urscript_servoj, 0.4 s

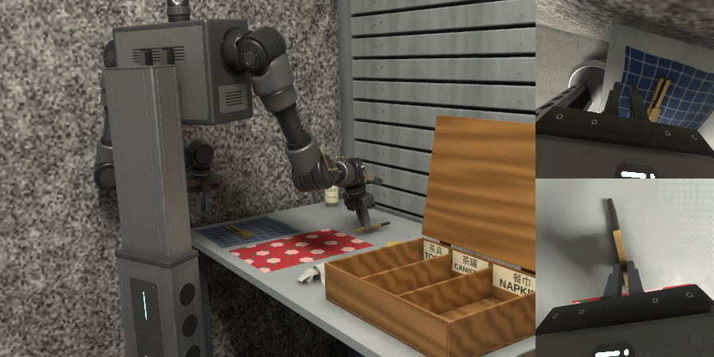R joints 18 9 -11 71 -10 -73 43, 568 -292 31, 25 -11 -96, -41 -91 0, 11. L joints -7 19 -36 119 15 -104 89, 312 211 97, 6 13 -99, 90 -43 0, 16. Torso joints 944. Base. Camera -1255 -1229 639, 79 58 -21, 58 -81 -6
servoj([0.3067, 0.1575, -0.1874, 1.2367, -0.1827, -1.2723, 0.7589]) # right
rq_move(230) # right
servoj([-0.1162, 0.3385, -0.6318, 2.0799, 0.2549, -1.8233, 1.5566]) # left
rq_move(218) # left
set_torso([0.944])
set_base([0.000, 0.000, 0.0000])

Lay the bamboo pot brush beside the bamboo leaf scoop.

servoj([0.2282, 0.1171, -0.1267, 1.4794, -0.2997, -1.4232, 0.6745]) # right
rq_move(255) # right
servoj([-0.1151, 0.3376, -0.6318, 2.0787, 0.2547, -1.8239, 1.5563]) # left
set_base([0.000, 0.000, 0.0001])
